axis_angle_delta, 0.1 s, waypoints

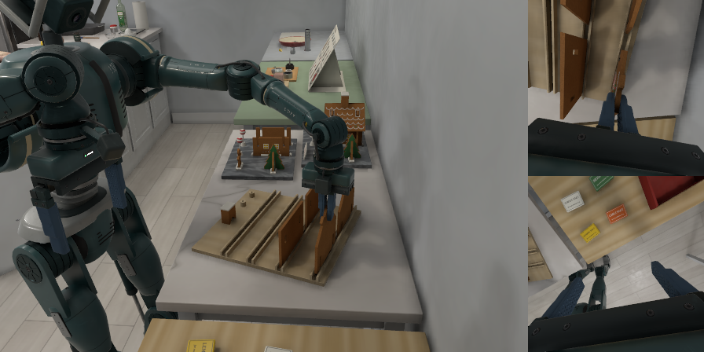R 402 -359 385, 0 0 -100, 0 -100 0, 110. L 618 130 148, 0 0 -100, 100 -5 0, 7. Base. Camera 842 -761 722, -35 82 -46, 93 38 -4

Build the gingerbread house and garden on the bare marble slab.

right position: 0.0 0.0 0.0
left position: -0.3 0.6 8.5; rotation: -0.01 0.26 -0.97 0.2; gripper: 0.4
base: 0.0 0.0 0.0
